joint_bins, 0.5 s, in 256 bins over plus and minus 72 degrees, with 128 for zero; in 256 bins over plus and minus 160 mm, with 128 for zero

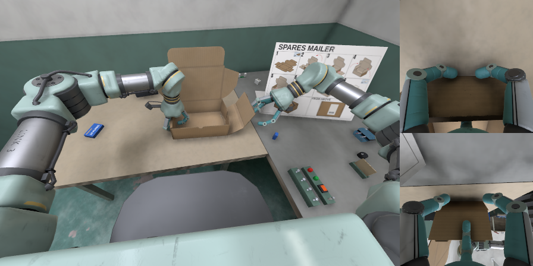R joints 71 62 -71 83 -85 92 19, 507 -298 55, 1 69 -72, -86 37 35, 70, tips 0 -43 145, 38 21 146, -37 22 146. L joints 90 17 -97 88 -129 106 69, 533 67 5, 5 11 -99, 85 52 11, 36, tips 0 26 132, 23 -13 133, -22 -13 132. Torso joints 253. Base. Head -6 52. Camera 99 -10 482, 61 -6 -79, -11 -99 0

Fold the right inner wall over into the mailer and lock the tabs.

134 112 129 132 122 122 151 127 128 128 128 128 128 128 128 128 127 128 128 128 128 128 128 128 79 128 128 128 128 128 128 127 128 128 128 128 128 128 128 128
